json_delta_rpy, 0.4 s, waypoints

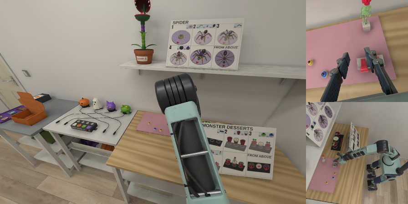R 670 34 109, 67 -3 -74, -5 -100 -1, 43. Base. Head 5 31. Camera 10 143 696, 85 7 -52, 9 -100 0

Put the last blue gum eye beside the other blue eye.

{"arm": {"position": {"x": -10.9, "y": 138.0, "z": -40.2}, "rotation": {"roll": -0.1, "pitch": 4.2, "yaw": 26.0}}, "base": {"forward": 0.0, "left": -0.1, "turn_left": 0.0}, "head": {"pan": 0.0, "tilt": -0.1}}
